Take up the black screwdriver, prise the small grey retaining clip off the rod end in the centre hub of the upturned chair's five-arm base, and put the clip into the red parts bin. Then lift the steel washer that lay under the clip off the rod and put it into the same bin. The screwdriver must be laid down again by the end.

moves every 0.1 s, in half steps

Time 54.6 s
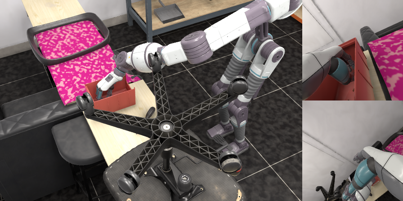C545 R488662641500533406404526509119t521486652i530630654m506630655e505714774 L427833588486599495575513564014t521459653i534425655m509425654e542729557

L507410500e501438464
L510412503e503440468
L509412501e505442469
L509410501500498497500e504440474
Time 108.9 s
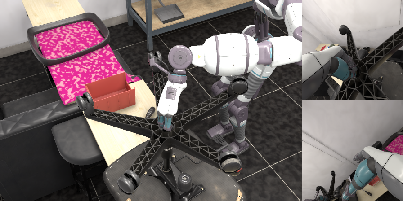C545 R488662641500533405404526509119t521486652i530630654m506630655e504715774 L506740459501600502525498597000t521449653i533434655m509435654e628681491

L501506498
L500504500
L500504500497500500500
L502502501495500504500e510496500
L503502502493500507500e516496499
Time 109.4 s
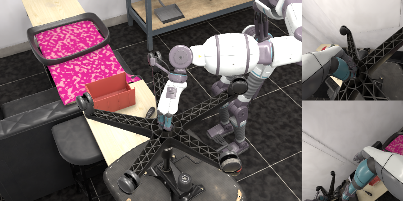C545 R488661641500533405404526509119t521486652i530630654m506630655e505715774 L506740459500600499525501597000t521449653i533434655m509435654e629681491

L504502501493500507500
hold
L501502498t501494498i499504498m500502499
hold
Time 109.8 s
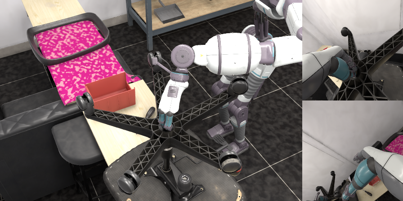C545 R488662641500533405404526509119t521486652i530630654m506630655e505714774 L506740459497600497525504597000t521448653i534434655m509435654e631681491

Lt501493498i499505498
Lt501492498m499503499
Lt501490497
Lt501489497i499506498
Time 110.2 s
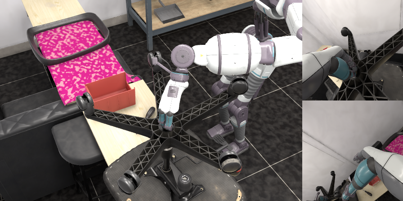C545 R488662641500533405404526509119t521486652i530630654m506630655e505714774 L506740459497600497525504597000t521448653i534433655m508435654e631681491

Lt502489496m500504498
Lt502488496i498507497
Lt502487495m500505498
Lt502486495i498508497
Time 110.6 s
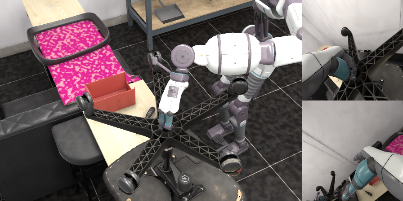C545 R488662641500533405404526509119t521486652i530630654m506630655e505714774 L506740459497600497525504597000t521447653i534433655m509435654e631681491

Lm499505497
Lt502485494i498509497m499505497
Lt502484494m499506497
L500502497502500497500t503483493i497510496
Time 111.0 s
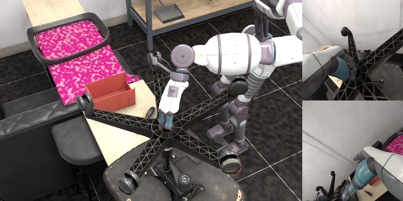C545 R488662641500533405404526509119t521486652i530630654m506630655e505714774 L506740459497600497525504597000t521447653i534433655m508436653e631681491

L497500498506500495500t503482493m500506497
L495500496507500493500t503481492m500507496
L495500496506500495500i497511495
Lt503479491i497512495
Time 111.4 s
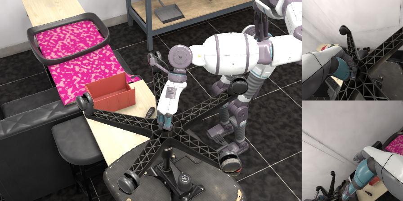C545 R488662641500533406404526509119t521486652i530630654m506630655e505714774 L506740459501600502525498597000t521447653i534433655m509436653e629680491

L498502499501500498500m499508496
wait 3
L498500499
hold
hold
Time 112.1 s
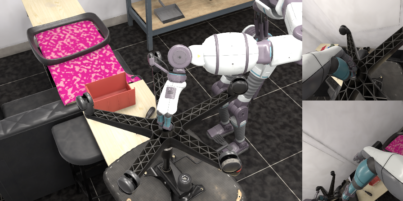C545 R488662641500533406404526509119t521486652i530630654m506630655e505714774 L506739459502600502525498597000t521447652i534433655m509436653e628680491

Lt503485494i498509496m499505497
Lt502492497i499506498m499502499
hold
hold
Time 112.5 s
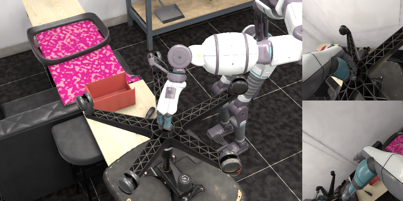C545 R488662641500533406404526509119t521486652i530630654m506630655e505714774 L506739459502600502525498597000t521447652i534433655m508436653e628680491

hold
L500500500
hold
L498498499
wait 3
L502500501
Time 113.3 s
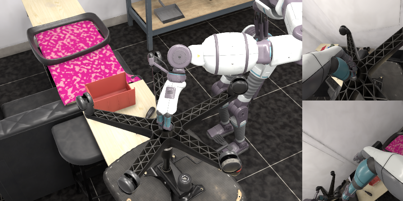C545 R488662641500533406404526509119t521486652i530630654m506630655e505714774 L506739459502600502525498597000t521447652i534433655m508436653e628680491

hold
hold
L499498502
hold
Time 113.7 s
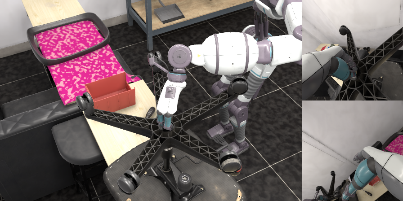C545 R488662641500533406404526509119t521486652i530630654m506630655e505714774 L506739459502600502525498597000t521447652i534433655m508436653e628680491

L500496500
hold
hold
Lt501491497
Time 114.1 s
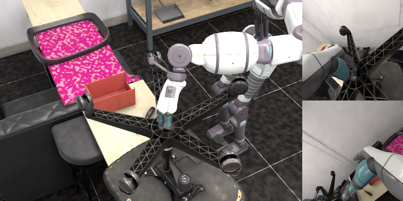C545 R488662641500533406404526509119t521486652i530630654m506630655e505714774 L506738459502600502525498597000t522446652i534434655m508436653e628680491

Lt501489496i498506497m500504498
Lt502487495i498508497m500505498
Lt502486495m500506497
Lt502485495i498509497
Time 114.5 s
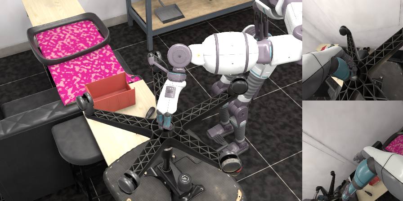C545 R488662641500533406404526509119t521486652i530630654m506630655e505714774 L506739459502600502525498597000t522445652i534435655m509435653e628680491

Lt502483493i497509496m499508496
Lt501490496i498506497m499505498
Lt500497499i499503499m499501500
Lt500502500i500501500m500499501
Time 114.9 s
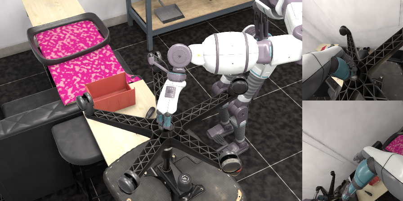C545 R488662641500533406404526509119t521486652i530630654m506630655e505714774 L506739459502600502525498597000t522445652i534434654m509435653e628680491

L502500501
Lt501498499i499502499m500501500
Lt501490497i498506498m500504498
Lt502483494i497510496m499508496
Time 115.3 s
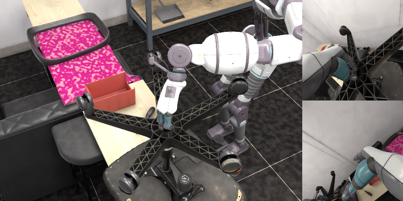C545 R488662641500533406404526509119t521486652i530630654m506630655e505714774 L506739459502600502525498597000t522446652i534433655m509435654e628680491

L502498501t502480492i497512495m499509495
Lt502483493i497510496m499508496
L502498501t501488495i498509496m500506497
Lt502486494i498510496m500507496
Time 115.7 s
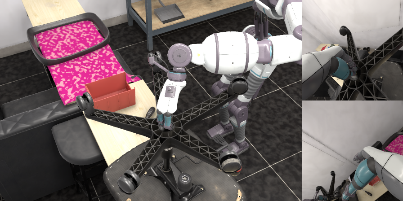C545 R488662641500533406404526509119t521486652i530630654m506630655e505714774 L506738459502600502525498597000t522444651i534434655m508436653e628680491

Lt502484493i497511496m500508496
Lt502482492i497511495
hold
hold
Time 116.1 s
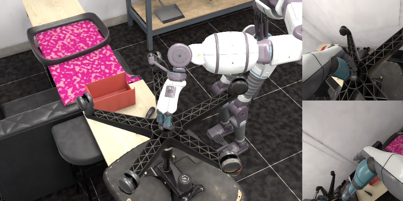C545 R488662641500533406404526509119t521486652i530630654m506630655e505714774 L506738459502600502525498597000t522443651i534434654m509436653e628680491

hold
Lt501489495i498508497m499505497
Lt501496498i499504499m499501499
Lt500502500i499501500m499499501
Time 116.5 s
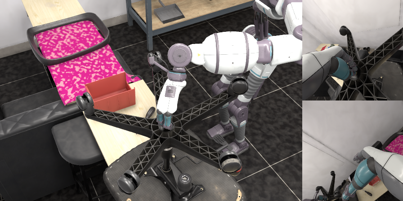C545 R488662641500533406404526509119t521486652i530630654m506630655e505714774 L506738459502600502525498597000t522444651i535434654m508435653e628680491

Lt500503500i499500500m499498501
L501502498t500507501i500497500m500495501
L501504498t500510501i501495500m500493501
L501504498t500509501m501494501
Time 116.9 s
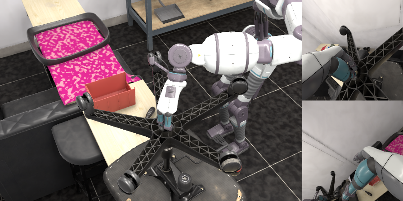C545 R488662641500533406404526509119t521486652i530630654m506630655e505714774 L506739459502600502525498597000t522451652i535431655m508431655e628680491

L501504498i500497500
Li499499500m501499500
L501504498501500498500
Lm500500499
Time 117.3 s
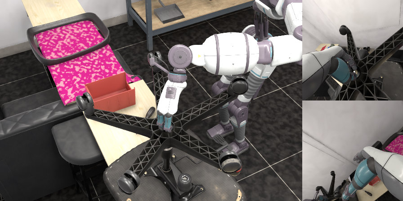C545 R488662641500533406404526509119t521486652i530630654m506630655e505714774 L506739459502600502525498597007t522456652i534428655m509428655e628680491

L500504500t499499501i499501500m500501500
L500506500m500501500
L500506500
L500506500
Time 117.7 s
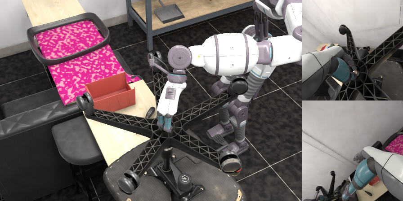C545 R488662641500533406404526509119t521486652i530630654m506630655e505714774 L506740459503600502525497597006t521455653i533429655m509429654e628680491

L500508500
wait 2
L500502500i501499500
L501498498500500500500
L500498497m501499501
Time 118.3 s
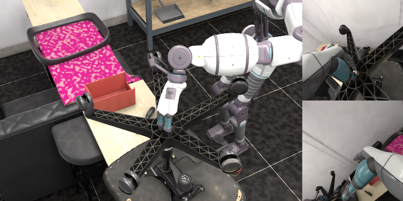C545 R488662641500533406404526509119t521486652i530630654m506630655e505714774 L506740459502600502525498597006t521455654i534429655m509430654e628681491

L498498496
L498500499m500498501
L500504500i499500500m500498500
L500508500
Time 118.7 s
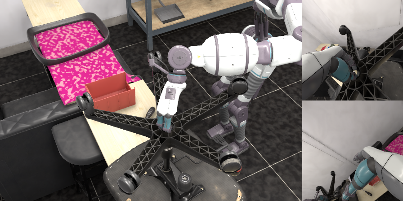C545 R488661641500533406404526509119t521486652i530630654m506630655e505714774 L506740459502600502525498597006t521455654i534428655m509429654e628681491

hold
L501508498
hold
Lm500498501
hold
Li501501500
L500508500
L502508501t501500499
hold
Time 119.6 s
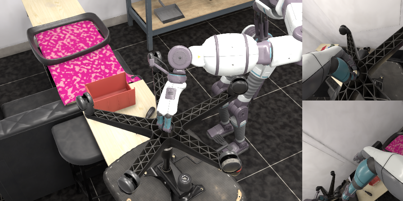C545 R488662641500533406404526509119t521486652i530630654m506630655e505714774 L506740459502600501525498597005t521455653i534429655m509429654e628681491

L502508501
Lm499498501
Lt500500501i499500500
Li499502500m500500501
Lt500497501i500506500m500504501
Lt500495500i500506500m501504500
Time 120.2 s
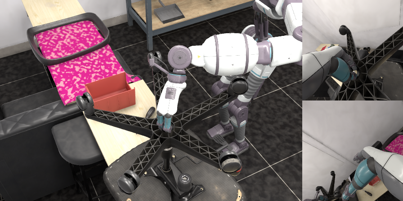C545 R488662641500533405404526509119t521486652i530630654m506630655e505714774 L506740459502600501525499597005t522455654i534430655m509430655e628681491

Lt500494500i500506500m500505500
Lt500496499i499504499m500501499
Lt500494498i498505498m500502499
Lm500501499
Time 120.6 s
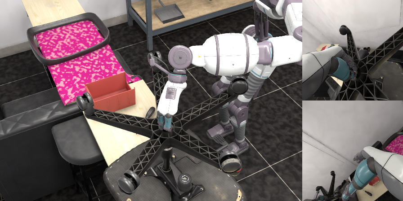C545 R488662641500533406404526509119t521486652i530630654m506630655e505714774 L506740459502600501525499597000t522451653i534433656m509434654e628681491

Lt500493498i499506498m500503499
hold
hold
L500506500
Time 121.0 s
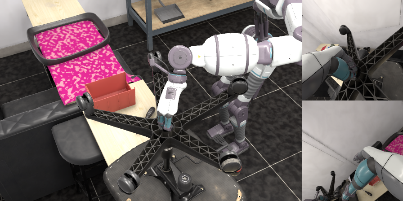C545 R488662641500533405404526509119t521486652i530630654m506630655e505714774 L506740459502600501525498597000t521450653i534434655m509435653e628681491

L500504500
L500504500499500502500
L502502501496500505500
L503502502493500507500
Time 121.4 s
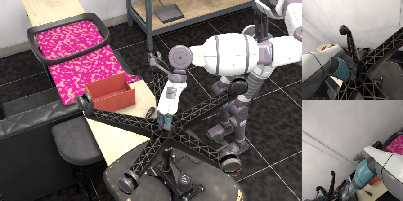C545 R488662641500533406404526509119t521486652i530630654m506630655e505714774 L506740459500600500525500597000t521449653i534435655m509435653e629681491

L503502502493500507500e511496498
hold
Lt501493497i499505498m500502499
hold
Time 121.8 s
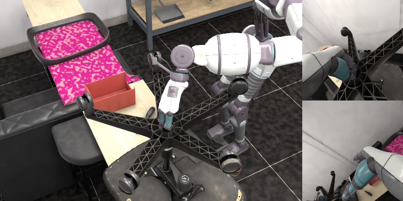C545 R488662641500533406404526509119t521486652i530630654m506630655e504715774 L506740459497600497525504597000t521449653i534435655m509435653e631681491

Lt501491497i498506498m499503499
Lt501496499i499503499m499501500
hold
L502502497
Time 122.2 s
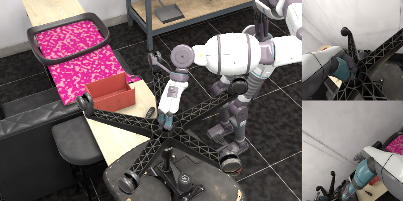C545 R488661641500533405404526509119t521486652i530630654m506630655e504715774 L506740459497600497525504597000t521449653i534435655m508435654e631681491

hold
Lt501495499
Lt501494498m500502499
hold
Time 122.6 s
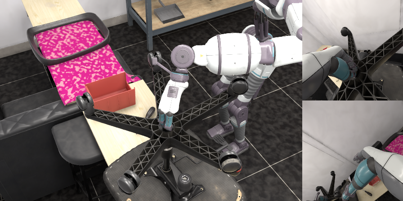C545 R488662641500533405404526509119t521486652i530630654m506630655e504715774 L506740459497600497525504597000t521449653i534435655m508435654e631681491

Lt501492498i498505499m500503499
Li498505498
Lt501491498
Lt501490497i498506498m500504499
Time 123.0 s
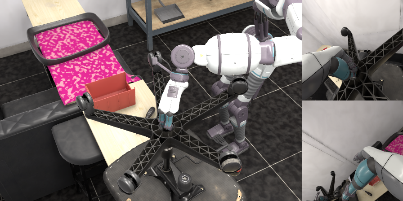C545 R488662641500533405404526509119t521486652i530630654m506630655e504715774 L506740459497600497525504597000t521448653i534435655m509436654e631681491

L502502497i498507497m500504498
Li498508497
Lt501489496m500505498
hold
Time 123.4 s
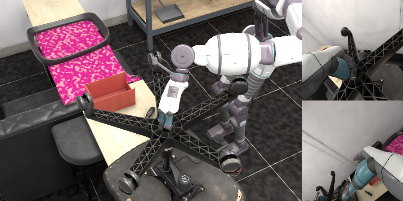C545 R488662641500533405404526509119t521486652i530630654m506630655e504715774 L506740459497600497525504597000t521448653i534435655m509436654e631681491

hold
hold
L501502498
L500500500
hold
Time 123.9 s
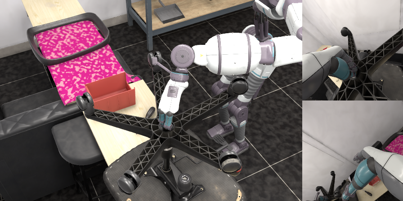C545 R488662641500533406404526509119t521486652i530630654m506630655e504715774 L506740459497600497525504597000t522448653i534435655m510437654e631681491

hold
Lt501487495i498508497m499505497
Lt501486495i498509497
Lm499506497
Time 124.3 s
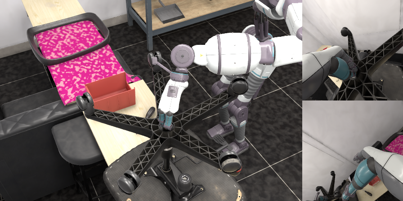C545 R488662641500533406404526509119t521486652i530630654m506630655e504715774 L506740459497600497525504597000t522447653i534436655m509437654e631681491

Lt502485495m499506497
Lt501489496i498506497m499504498
Lt500494498i498504498m499502499
Lt500498499i499503499m500501500
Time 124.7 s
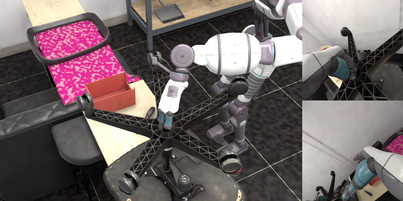C545 R488662641500533406404526509119t521486652i530630654m506630655e504715774 L506740459497600497525504597000t521448653i534436655m509436654e631681491

Lt500497499
hold
Li499503499
Lt501493498i498505499m499503499
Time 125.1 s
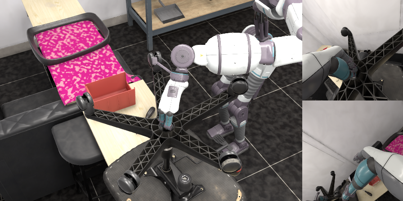C545 R488662641500533406404526509119t521486652i530630654m506630655e504715774 L506740459497600497525504597000t522448653i534436655m509436654e631681491

L502502501t501492497i498505498m499503498
L503504500
Lt501491497m500503498
L504504498i498506498
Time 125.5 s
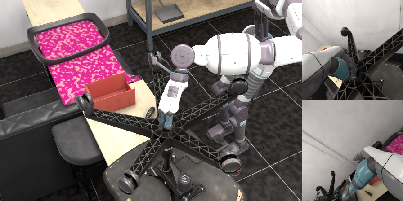C545 R488662641500533406404526509119t521486652i530630654m506630655e504715774 L506740459497600497525504597000t522447653i534436655m509437654e631681491

L507504497t501490497i498507498m500504498
Lt501489496
L505504496i498508497
hold
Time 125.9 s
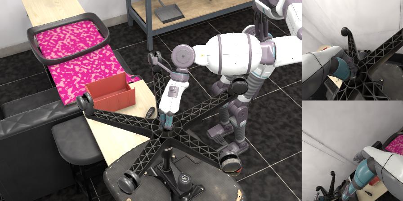C545 R488662641500533405404526509119t521486652i530630654m506630655e504715774 L506740459497600497526504597000t522447653i535436655m509437654e632681491

hold
Lt501486495i497509496m499506497
L504504498t501485495
L503502500t501484494i497510496m499507497
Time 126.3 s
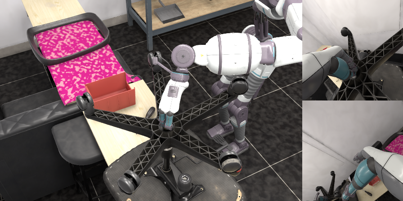C545 R488662641500533405404526509119t521486652i530630654m506630655e504715774 L506740459497600497526504597000t522446652i535436655m509437654e632681491

L503502500t501487496i497508497m500506498
L500502500t500492498i498506498m500504499
L500500500t500497499i498504499m500502499
hold
